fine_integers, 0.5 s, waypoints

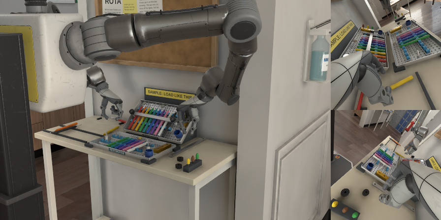R 475 -273 115, 0 0 -100, 0 100 0, 6, tips 16 33 134, 18 62 135, 7 48 68, -11 46 60. L 564 218 60, -13 -3 -99, -26 97 1, 23, tips 15 -24 122, 17 -79 124, 7 -47 80, -10 -43 71. Camera -646 -1021 545, 77 59 -25, 60 -80 -1
47488,-27293,11486,45,-31409,-29,555,1576,3339,13384,1782,6197,13461,705,4832,6809,-1081,4637,5988,56411,21846,5987,3887,-29864,161,2280,1536,-2421,12211,1672,-7914,12384,654,-4728,8021,-1044,-4321,7099

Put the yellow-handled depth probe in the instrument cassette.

47374,-27101,11609,45,-31426,-22,511,1601,3338,13388,1772,6210,13461,701,4833,6801,-1079,4640,5982,56358,21721,4296,3827,-29837,224,1358,1662,-2925,12204,1826,-6930,12402,657,-4704,7993,-1042,-4282,7031
